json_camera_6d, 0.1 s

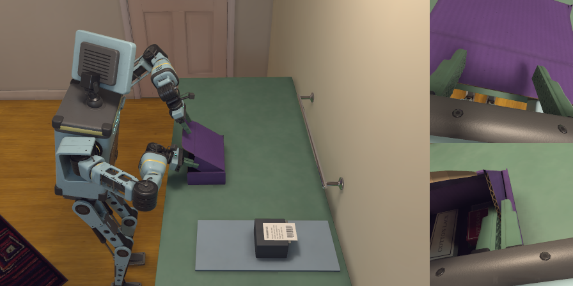R -89 101 1937, 93 28 24, 0 65 -76, 3. L -124 -83 1962, 42 70 58, 4 63 -78, 80. Base. Camera 1435, -1 -77 -64
{"right": {"position": [-0.089, 0.101, 1.937], "rotation": [0.368, -0.706, -0.605, 0.004, 0.652, -0.758], "gripper": 0.003}, "left": {"position": [-0.124, -0.083, 1.962], "rotation": [0.907, -0.346, -0.240, 0.035, 0.630, -0.775], "gripper": 0.080}, "base": [0.000, 0.000, 0.000]}

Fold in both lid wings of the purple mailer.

{"right": {"position": [-0.089, 0.101, 1.937], "rotation": [0.359, -0.710, -0.605, 0.003, 0.649, -0.760], "gripper": 0.018}, "left": {"position": [-0.128, -0.073, 1.961], "rotation": [0.909, -0.342, -0.237, 0.036, 0.631, -0.775], "gripper": 0.080}, "base": [0.000, 0.000, -0.001]}
